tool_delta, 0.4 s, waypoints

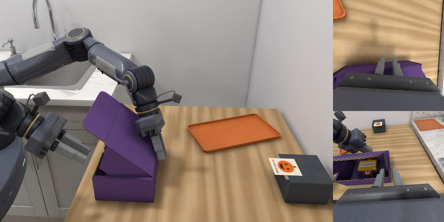R -202 444 587, 82 57 -4, -5 1 -100, 23. L -11 523 689, 29 89 -35, -15 -32 -93, 20. Base. Camera 596, 0 48 88, 100 0 0

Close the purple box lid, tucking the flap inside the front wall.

R534471434500490499500 L499500500500501500500 B500500500
